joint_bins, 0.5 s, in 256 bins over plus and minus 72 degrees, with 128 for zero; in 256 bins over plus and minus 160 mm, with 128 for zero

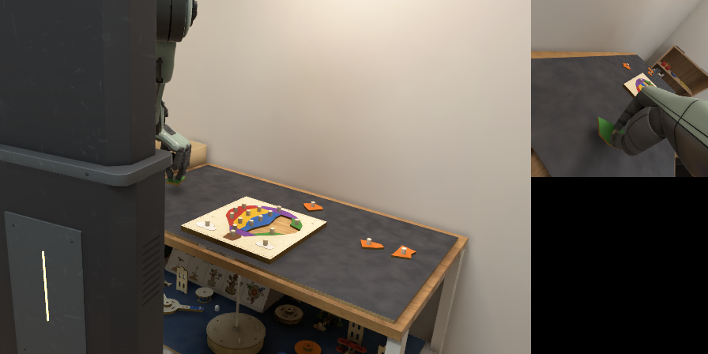R joints -37 47 46 -33 -111 115, 639 281 67, 0 0 -100, 8 -100 0, 0, tips 20 42 148, 22 68 150, 8 53 78, -13 50 70. Torso joints 613. Base. Camera -655 -477 579, 89 32 -32, 36 -93 8

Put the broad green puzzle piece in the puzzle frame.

130 113 159 121 125 102 0 128 128 128 128 128 128 128 128 128 128 128 128 128 128 128 128
